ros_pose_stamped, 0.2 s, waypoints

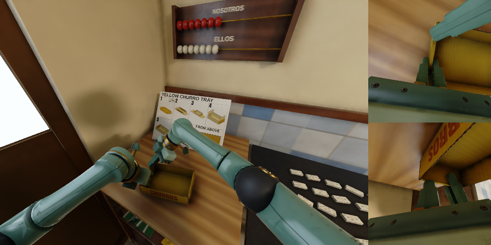R 575 183 823, -20 62 -76, -87 -47 -16, 0. L 521 195 793, 43 -8 -90, -19 -98 0, 8. Base. Camera 224 8 1244, 86 8 -51, 10 -100 0
right_pose: {position: {x: 0.5751, y: 0.1832, z: 0.8230}, orientation: {x: -0.821, y: 0.454, z: 0.253, w: 0.239}}
right_gripper: {position: 0.0000}
left_pose: {position: {x: 0.5212, y: 0.1954, z: 0.7930}, orientation: {x: 0.971, y: -0.091, z: 0.221, w: 0.021}}
left_gripper: {position: 0.0077}
base: {forward: 0.0000, left: 0.0000, turn_left: 0.000}

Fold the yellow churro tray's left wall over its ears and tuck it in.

right_pose: {position: {x: 0.5754, y: 0.1821, z: 0.8123}, orientation: {x: -0.822, y: 0.457, z: 0.250, w: 0.230}}
right_gripper: {position: 0.0033}
left_pose: {position: {x: 0.5227, y: 0.1956, z: 0.7836}, orientation: {x: 0.972, y: -0.091, z: 0.217, w: 0.022}}
left_gripper: {position: 0.0039}
base: {forward: 0.0000, left: 0.0001, turn_left: 0.000}
